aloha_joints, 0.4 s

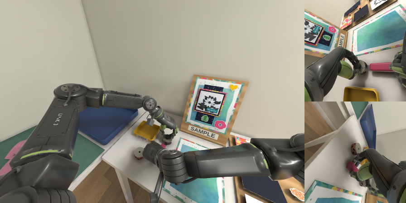R joints 96 1 -106 115 -140 57 -140, 353 161 22, 49 -3 -87, 7 100 0, 20, tips 16 27 124, 24 62 125, 6 62 125, -10 43 56, -22 42 51. L joints 107 50 -117 102 115 -41 -28, 481 148 47, 0 0 -100, -38 92 0, 18, tips 14 -29 124, 24 -62 126, 6 -61 125, -10 -42 56, -22 -41 52. Torso joints 301. Base. Camera 102 45 494, 76 40 -51, 47 -88 0
[1.875, 0.869, -2.034, 1.789, 2.007, -0.708, -0.487, 0.19, 0.014, -0.029, 0.124, 0.024, -0.062, 0.126, 0.006, -0.061, 0.125, -0.010, -0.042, 0.056, -0.022, -0.041, 0.052, 1.680, 0.011, -1.856, 2.009, -2.438, 0.999, -2.449, 0.21, 0.016, 0.027, 0.124, 0.024, 0.062, 0.125, 0.006, 0.062, 0.125, -0.010, 0.043, 0.056, -0.022, 0.042, 0.051, 0.301, 0.000, 0.000, 0.000]

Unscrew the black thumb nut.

[2.038, 0.846, -2.226, 1.983, 1.419, -0.579, 0.508, 0.03, 0.017, -0.043, 0.120, 0.023, -0.054, 0.123, 0.006, -0.055, 0.122, -0.010, -0.043, 0.056, -0.022, -0.042, 0.051, 1.679, 0.010, -1.857, 2.006, -2.439, 0.998, -2.450, 0.06, 0.019, 0.050, 0.116, 0.022, 0.047, 0.120, 0.006, 0.055, 0.122, -0.011, 0.042, 0.056, -0.022, 0.042, 0.051, 0.301, 0.000, 0.000, 0.000]
